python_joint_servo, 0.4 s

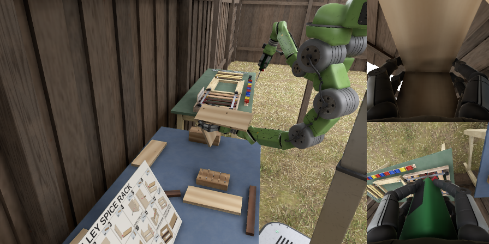R joints 28 12 70 51 123 146 -6, 568 -446 432, 32 -14 -94, -15 97 -19, 18, tips 19 -17 145, 18 17 145, -18 18 146, -18 -18 145. L joints -20 -34 46 58 36 61 -125, 547 198 268, 91 34 24, -18 84 -51, 93, tips 18 54 147, 18 -55 147, -18 -55 147, -18 54 147. Torso joints 837. Base. Camera -143 1146 790, 60 -67 -43, -74 -67 3
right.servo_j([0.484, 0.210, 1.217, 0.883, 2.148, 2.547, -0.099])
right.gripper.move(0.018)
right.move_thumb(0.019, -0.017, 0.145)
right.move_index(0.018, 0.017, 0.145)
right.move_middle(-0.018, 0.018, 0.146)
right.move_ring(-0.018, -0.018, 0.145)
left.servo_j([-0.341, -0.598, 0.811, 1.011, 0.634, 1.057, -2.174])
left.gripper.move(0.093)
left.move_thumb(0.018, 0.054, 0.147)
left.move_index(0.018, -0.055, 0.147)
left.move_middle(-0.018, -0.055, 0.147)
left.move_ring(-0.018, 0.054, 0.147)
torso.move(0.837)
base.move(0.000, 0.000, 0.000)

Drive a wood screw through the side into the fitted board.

right.servo_j([0.484, 0.207, 1.223, 0.882, 2.145, 2.552, -0.103])
right.gripper.move(0.003)
right.move_thumb(0.016, 0.012, 0.129)
right.move_index(0.023, -0.025, 0.116)
right.move_middle(-0.013, -0.024, 0.120)
right.move_ring(-0.013, 0.023, 0.120)
left.servo_j([-0.331, -0.466, 0.728, 0.892, 0.437, 1.134, -2.381])
left.gripper.move(0.078)
left.move_thumb(0.018, 0.007, 0.137)
left.move_index(0.018, 0.013, 0.126)
left.move_middle(-0.018, 0.013, 0.125)
left.move_ring(-0.018, -0.013, 0.125)
